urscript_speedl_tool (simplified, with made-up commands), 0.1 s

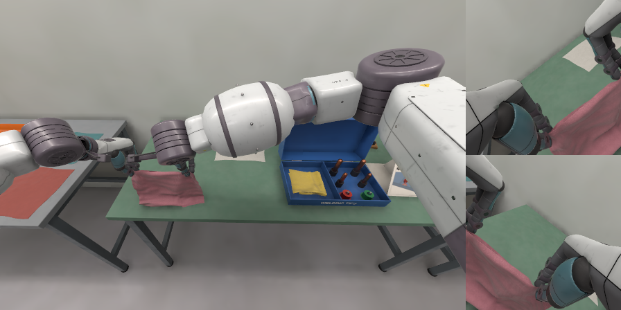R -162 469 409, 1 100 1, -11 -1 99, 0, tips 22 50 154, 31 66 155, 6 61 154. L -358 468 413, -1 100 2, -13 2 -99, 0, tips 22 -47 154, 32 -63 155, 6 -59 154. Base. Head 0 44. Camera 647, 0 69 72, 100 0 0

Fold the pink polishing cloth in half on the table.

right: speedl(in_tool([-0.006, 0.061, 0.048, -0.11, 0.02, 0.00]), a=5)
right: rq_move(255)
right: set_thumb([0.000, 0.000, 0.000])
right: set_index([0.000, 0.000, 0.000])
right: set_middle([0.000, 0.000, 0.000])
left: speedl(in_tool([-0.003, -0.061, 0.053, 0.08, 0.04, -0.01]), a=5)
left: rq_move(255)
left: set_thumb([0.000, 0.000, 0.000])
left: set_index([0.000, 0.000, 0.000])
left: set_middle([0.000, 0.000, 0.000])
set_base([0.000, 0.000, 0.00])
set_head([0.00, 0.00])
